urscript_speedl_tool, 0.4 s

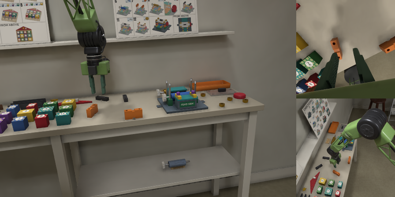R -231 286 963, 0 100 1, 99 0 -16, 36. Base. Camera 382, -2 32 95, 100 5 0

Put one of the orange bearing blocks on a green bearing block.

speedl(in_tool([-0.028, -0.070, 0.092, 0.00, -0.01, 0.05]), a=5)
rq_move(167)
set_base([0.000, 0.000, 0.000])
